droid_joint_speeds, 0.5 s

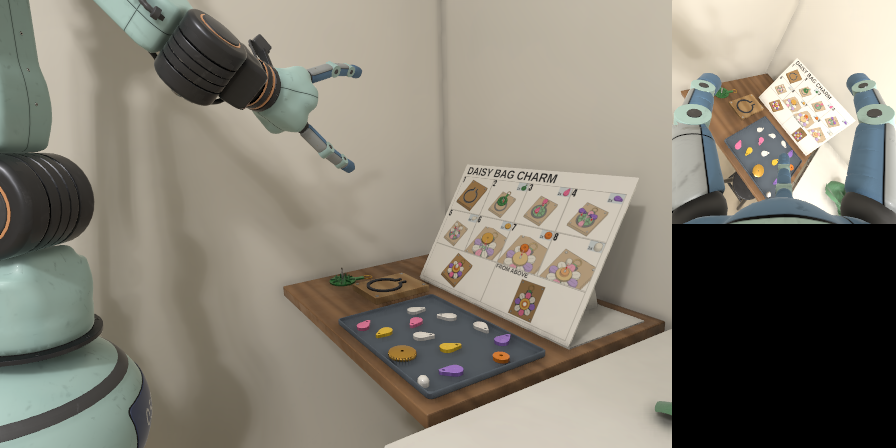R joints 30 -15 146 99 64 -46, 385 30 393, 77 56 -29, 59 -81 1, 142, tips 0 -82 147, 71 41 147, -71 41 147. Torso joints 277. Base. Camera 125 -644 390, 35 91 -22, 92 -37 -7

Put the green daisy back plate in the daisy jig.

[-0.01, -0.02, 0.01, 0.00, -0.01, 0.00, 0.00, 0.000, 0.000, 0.000, 0.000, 0.000, 0.000, 0.000, 0.000, 0.000, 0.000, 0.068, -0.106, 0.203]
